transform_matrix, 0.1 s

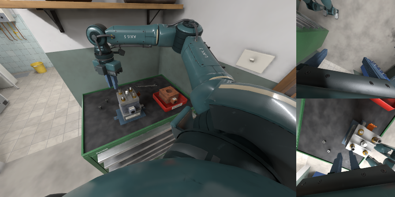R 487 -228 189, 0 0 -100, -94 -34 0, 22. L 351 415 275, 0 0 -100, 0 100 0, 110. Base. Head -46 42. Camera 87 -60 462, 52 -53 -67, -72 -70 0
right matrix: 0.342 -0.940 -0.001 0.487 -0.940 -0.342 -0.001 -0.228 0.001 0.001 -1.000 0.189; gripper: 0.022
left matrix: -1.000 0.000 0.000 0.351 0.000 1.000 0.001 0.415 0.000 0.001 -1.000 0.275; gripper: 0.110
base: 0.000 0.000 0.000
head: -0.800 0.730

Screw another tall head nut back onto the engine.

right matrix: 0.695 -0.719 0.000 0.515 -0.719 -0.695 -0.002 -0.208 0.001 0.001 -1.000 0.172
left matrix: -1.000 0.000 0.000 0.351 0.000 1.000 0.000 0.416 0.000 0.000 -1.000 0.275
head: -0.798 0.730
